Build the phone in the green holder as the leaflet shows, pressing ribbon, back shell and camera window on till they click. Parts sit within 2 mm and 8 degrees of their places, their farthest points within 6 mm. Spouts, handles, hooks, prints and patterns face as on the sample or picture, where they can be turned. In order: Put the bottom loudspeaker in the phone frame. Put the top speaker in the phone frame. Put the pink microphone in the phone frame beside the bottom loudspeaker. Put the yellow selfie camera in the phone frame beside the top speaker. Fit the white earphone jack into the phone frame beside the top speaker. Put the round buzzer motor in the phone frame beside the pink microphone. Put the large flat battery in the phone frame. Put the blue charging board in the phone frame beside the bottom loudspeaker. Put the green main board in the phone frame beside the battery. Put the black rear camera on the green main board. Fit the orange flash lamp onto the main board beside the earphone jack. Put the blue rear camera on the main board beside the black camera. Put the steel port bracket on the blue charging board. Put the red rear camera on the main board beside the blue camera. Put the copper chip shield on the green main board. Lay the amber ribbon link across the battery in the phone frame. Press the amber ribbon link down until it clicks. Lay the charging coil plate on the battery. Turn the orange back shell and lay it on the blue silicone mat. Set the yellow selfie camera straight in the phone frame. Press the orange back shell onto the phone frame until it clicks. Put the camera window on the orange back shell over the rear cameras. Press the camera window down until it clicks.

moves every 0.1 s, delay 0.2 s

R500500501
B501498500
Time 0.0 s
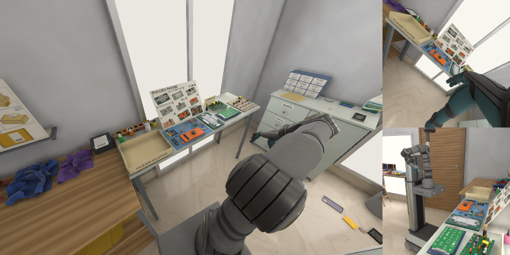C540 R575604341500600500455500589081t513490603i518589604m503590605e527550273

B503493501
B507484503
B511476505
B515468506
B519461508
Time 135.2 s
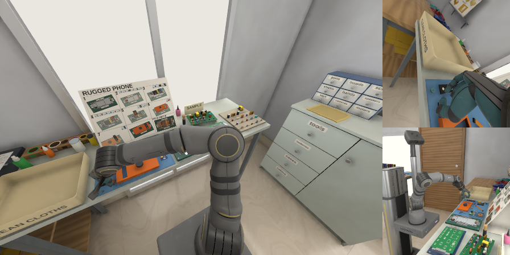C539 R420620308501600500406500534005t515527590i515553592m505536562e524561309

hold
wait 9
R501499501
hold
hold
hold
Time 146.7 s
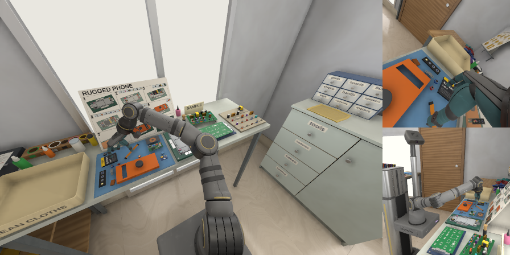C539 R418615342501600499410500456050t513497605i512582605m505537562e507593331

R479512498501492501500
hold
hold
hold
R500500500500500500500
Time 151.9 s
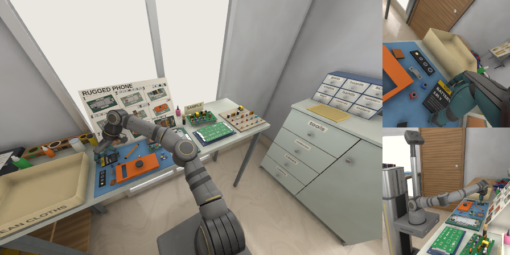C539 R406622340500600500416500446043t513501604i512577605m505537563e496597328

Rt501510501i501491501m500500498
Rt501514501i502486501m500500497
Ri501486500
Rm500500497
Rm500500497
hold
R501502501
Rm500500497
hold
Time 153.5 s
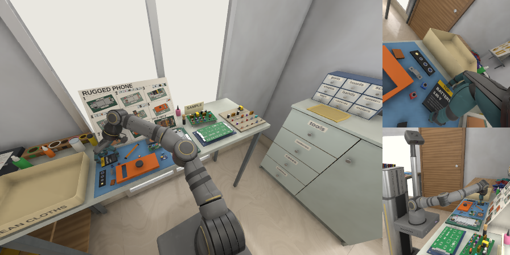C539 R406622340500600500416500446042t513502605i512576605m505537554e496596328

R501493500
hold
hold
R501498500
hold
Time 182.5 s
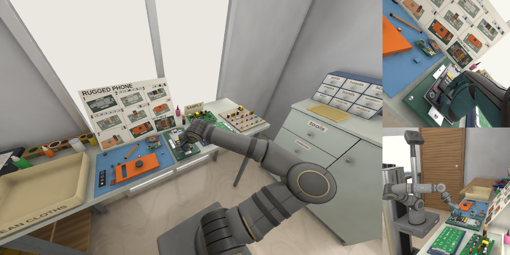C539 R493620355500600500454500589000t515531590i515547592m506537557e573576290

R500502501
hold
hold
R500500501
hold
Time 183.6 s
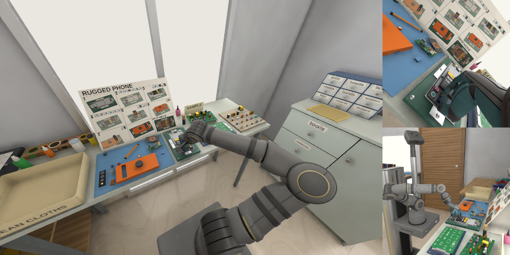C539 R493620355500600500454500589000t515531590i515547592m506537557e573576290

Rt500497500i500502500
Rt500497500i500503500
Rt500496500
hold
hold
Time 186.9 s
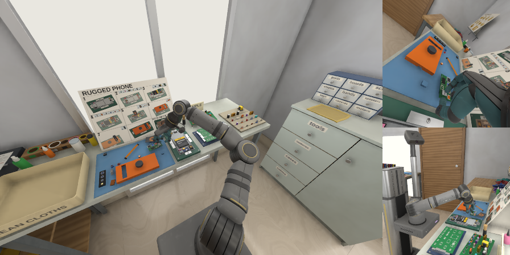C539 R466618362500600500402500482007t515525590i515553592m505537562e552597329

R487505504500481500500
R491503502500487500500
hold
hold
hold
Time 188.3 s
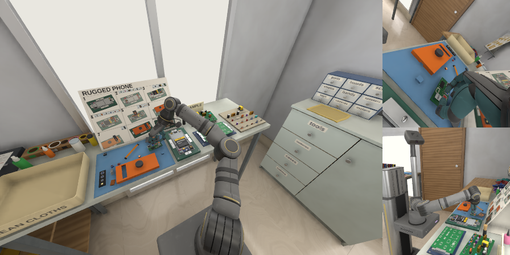C539 R459621364500600500413500451007t515525590i515553592m505537562e539600334

R500505500
hold
hold
hold
hold
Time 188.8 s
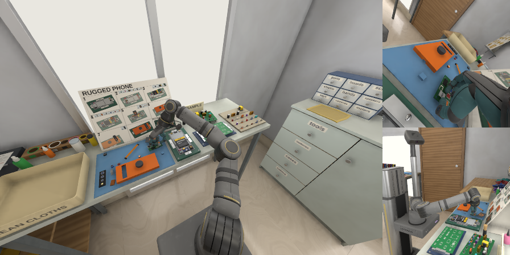C539 R459623364500600500413500451007t515525590i515553592m505537562e539601334

Rt500504500i501495500
hold
Rt500504500i501495500
Rt500503500i500495500
Rt500499499i500499499
Rt500501498i500497497m500500498
Rt501502498i501497497m500500497
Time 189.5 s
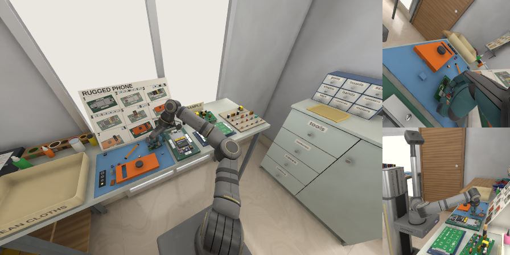C539 R459623364500600500413500451002t515528591i515549593m505537562e539601334

Rt501504499i501496499
Rm500500497
Rt500504499
Rm501500497
hold
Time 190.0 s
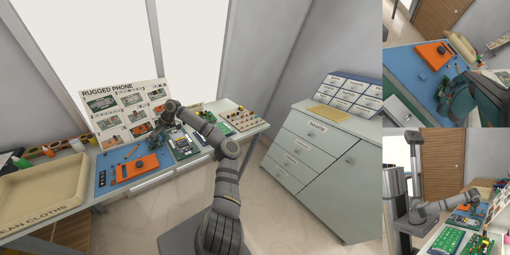C539 R459623364500600500413500451002t515528590i516548592m505537559e539601334

hold
R501498501500501500500m500500498
R504495502
R513490508500502500500
R523487514500503501500
R534487521500504501500
R542490526500504500500
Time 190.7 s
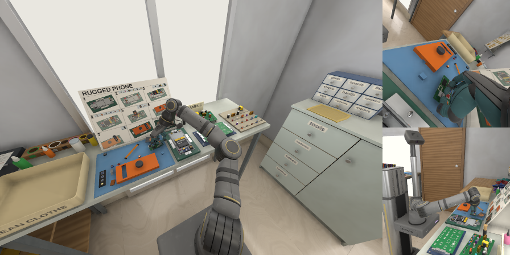C539 R457621367500600500412500452002t515528590i516548592m506537555e536600335

R546493529500504500500e513500495
R548497530500504499500e510503497
R545500528500504500500e509503498
R540502525500504500500e508501497
R530503518500504500500e507501498
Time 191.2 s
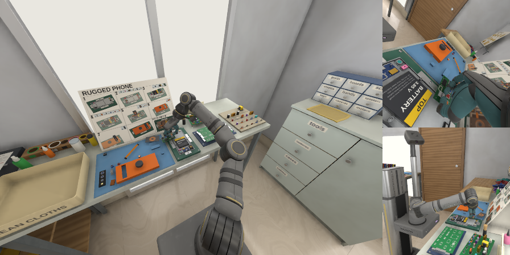C539 R479618377500600500409500458002t515528590i516548592m506537555e545600332

R519504512
R510503506
R504502503501501499500
hold
hold
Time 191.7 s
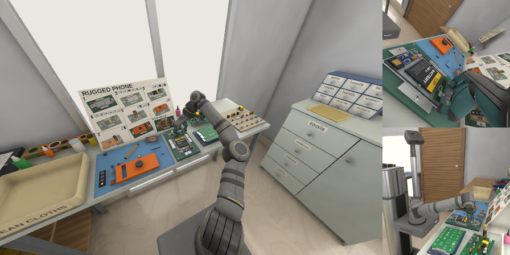C539 R487619382499600500408499461002t515528590i516548592m506537555e547601332

R500500500500500500500
hold
hold
hold
hold
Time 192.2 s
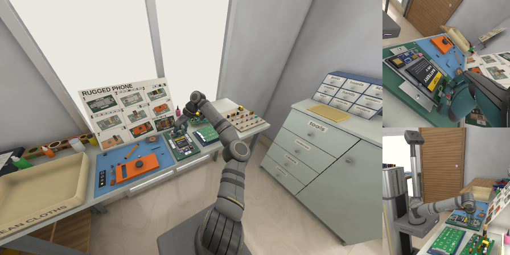C539 R487619382500600501408500461002t515528590i516548592m506537555e547601332

R499500500500501500500
R499501500
R499502500
R500503500
R500504500
R500504500
hold
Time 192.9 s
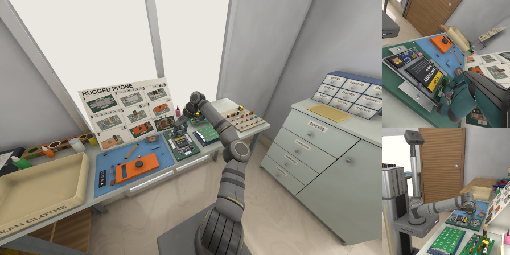C539 R487620382500600501407500462002t515528590i516548592m506537555e547601332

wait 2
Rt501503499i500497498m500501499
Rt500501500i500499500m500500499
Rt500499500i500501500m500499500
Rt500498500i500502500m500499501
Rt500497500i500503500
Ri500504500m500500501
Rt500499500i499503500m500500504
Rt500501500m500500505
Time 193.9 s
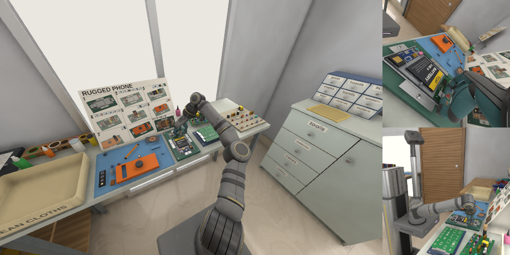C539 R487621382500600501407500462005t515526591i516550592m506536555e548601332

Rm500500505
Rm500500504
hold
hold
R500498500
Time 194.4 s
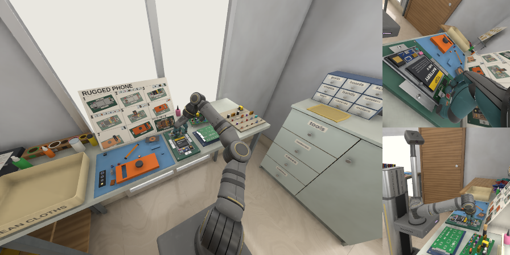C539 R487621382500600501407500462005t515526591i515553592m506536561e548601332

R500492500e500493500
R500482500e499483500
R500472500e498475500
R500469500e498472500
R500470500e498472500
R500474500e499475500
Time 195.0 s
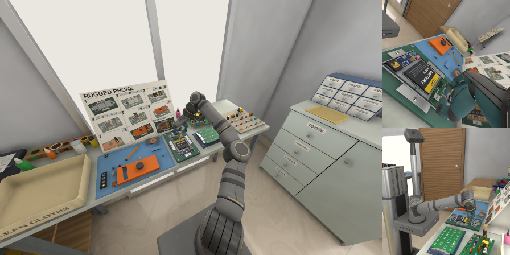C539 R483617385500600501407500463005t515527591i515553592m506536562e543598334

R500478500e500477500
R500478500e500478500
R500478500e500478500
R500479500e501479501
R500485500e502483501
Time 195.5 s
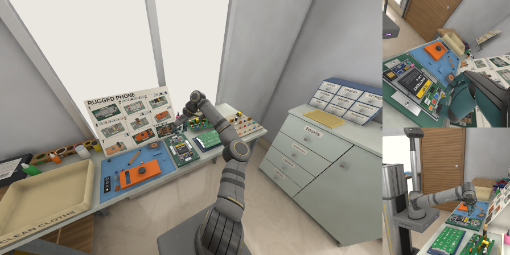C539 R485617385500600501407500462005t515527591i515553592m506536562e545599335

Re503489500
hold
hold
hold
R496498499t500499500i500501500
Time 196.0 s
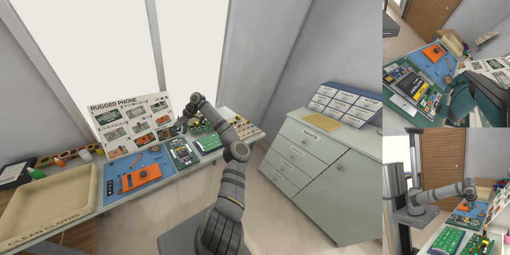C540 R487624382500600501407500463005t515527591i515553592m506536562e547604331

R490497497t500498500i500502500
R477496492
R464496487499501500500
R449497482
R438499478e476498507
R431501475e471499508
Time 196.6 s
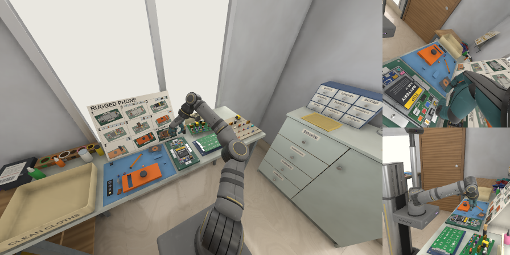C540 R478623379500600500407500463008t515525591i515555592m506536562e544603332

R428502474e466499508
R427503474e461496507
R427504474e458497505
R427506474e455498503
R428507474e453498500
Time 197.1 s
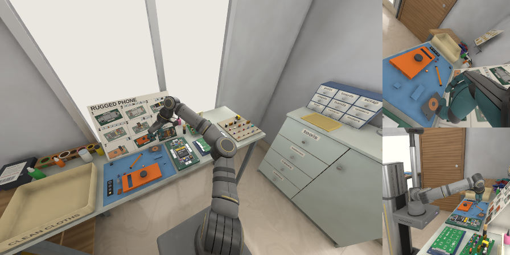C540 R453623370500600499407500463008t515525591i515555592m506536562e534602335

R429509474e450500498
R429511474e447501494
R429514474e444504491
R430518474e442507487
R432523475
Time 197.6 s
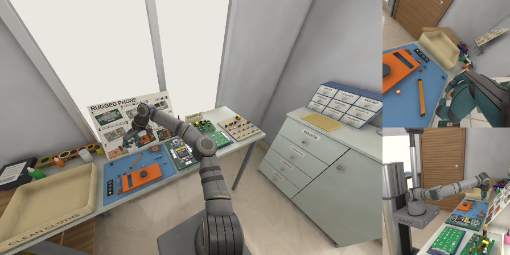C539 R423625362500600499407500464008t515525591i515555592m506536562e513599337

R436528477
R447532481501501500500
R461532486
R477528492
R489520496
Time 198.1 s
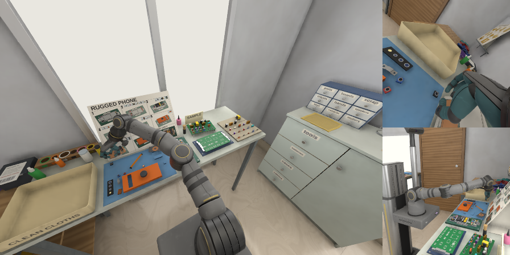C539 R398635353501600499407500464008t515525591i515555592m506536562e490603330

R496512499
hold
hold
hold
hold
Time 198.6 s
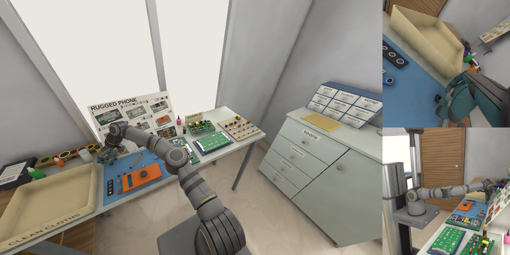C539 R393642351500600500407500464008t515525591i515555592m506536562e485606328

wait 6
R501499500
hold
hold
hold
R502504500
R503508500
R503510500
R502509500
hold
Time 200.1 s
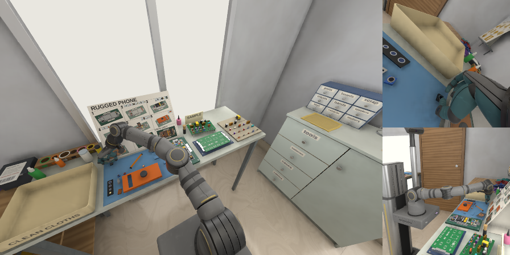C539 R394643351500600500407500464008t515525591i515555592m506536562e486606328

hold
hold
hold
Rt500503500i500496500
Rt500505500i500494500
hold
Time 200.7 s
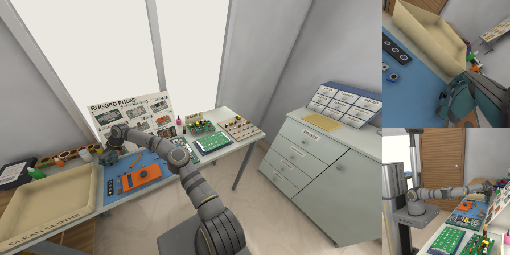C539 R394645351500600500407500464008t515525591i515555592m506536562e487607329

Ri501494499
Rt500498500i500498499
Rt500500499i500497498m500501499
Rt500500498m500500498
Rt501503498i501497499m500500497
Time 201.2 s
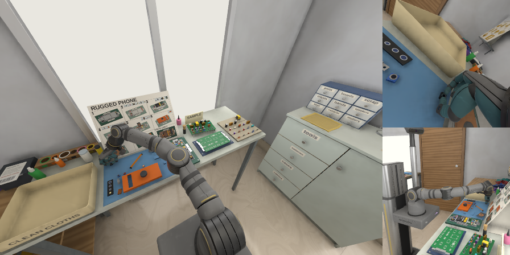C539 R394645351500600500407500464003t514527591i515549592m506536562e487607329

hold
Rm500500498
Rt500503499m500500498
hold
hold
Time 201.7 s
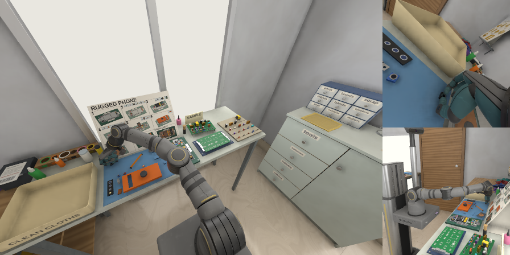C539 R394645351500600500407500464003t515527590i516549592m506536558e487607329

R502497501
R505494502
R515490506
R528488510
R544487517e544498520
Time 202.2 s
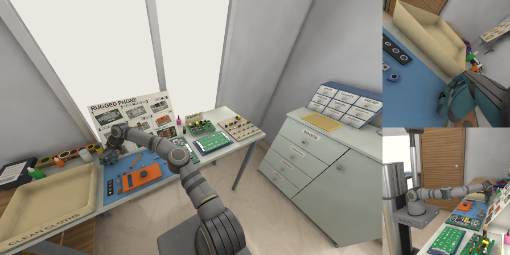C539 R395644352500600500407500464003t515527590i516549592m506536558e488607329

R556488521499499501500
R564490525
R568492526
R570494526500500500500
R570495526e557501506
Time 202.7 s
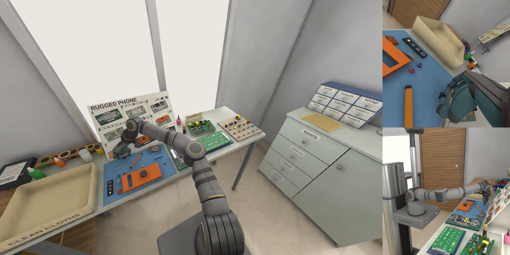C539 R415640359499600500407499464003t515527590i516549592m506536558e508606337

R570497526e553504503
R569498526e548506500
R569499526e544506498
R569499526e542505495
R569500526e538505494
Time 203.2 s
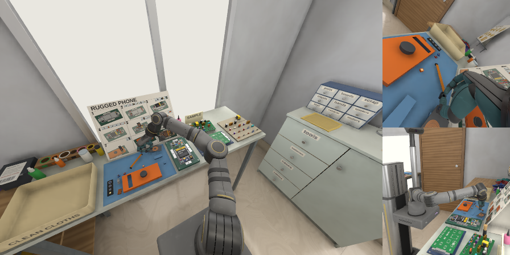C539 R439639369499600500407499464003t515527590i516549592m506536558e525606338

R568501526e534505493
R560503523
R550503519
R535503513
R523503509
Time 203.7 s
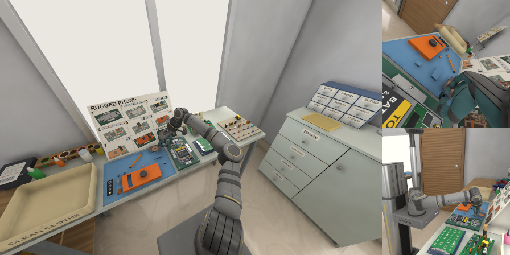C540 R467641376499600500407499464003t515527590i516549592m506536558e543611334

hold
R505501502
hold
hold
R500500500
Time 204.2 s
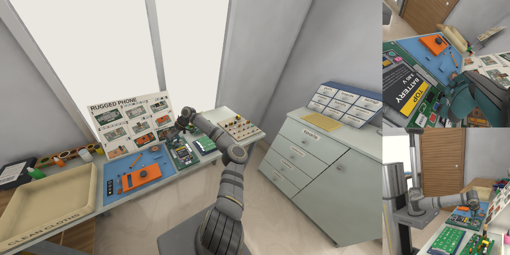C540 R475642379499600500407499464003t515527590i516549592m506536558e547611333

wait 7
R499500500
hold
hold
R500501500500497500500
R500502500500495500500
R499504500
R500504500
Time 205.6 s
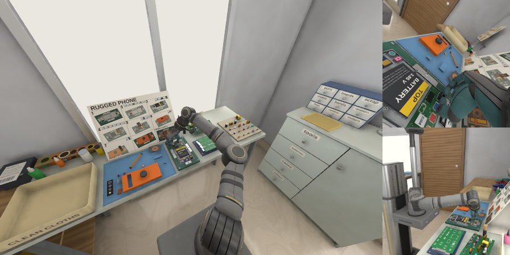C540 R475642379499600500407500463003t515527590i516549592m506536558e547611333

hold
R500501500500499500500
hold
hold
hold
